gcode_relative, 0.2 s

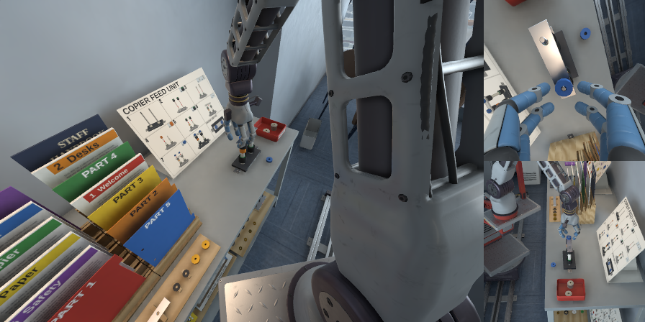R 803 107 151, 1 0 -100, -87 -50 -1, 41, tips 18 -29 146, 18 28 146, -18 25 146, -18 -25 146. Head -9 47. Camera 307 177 574, 67 -11 -73, -16 -99 0

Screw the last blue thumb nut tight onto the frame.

G91 G1 X-0.1 Y0.2 Z0.0 A0.0 B0.0 C0.0 S40.9
M100 (middle) 0.0 1.5 0.5
M100 (ring) 0.0 -1.3 0.5
